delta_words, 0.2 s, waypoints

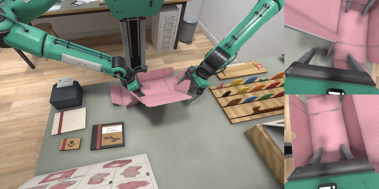R -10 563 442, 46 88 10, 22 0 -98, 64. L 203 541 415, -43 90 -9, -21 0 98, 110. Base. Camera 579, -1 80 59, 100 2 0

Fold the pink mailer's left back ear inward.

R down 16 near 1 tipnear 1 tipleft 1 close 1 L left 1 down 5 near 1 tipaway 0 B500500500
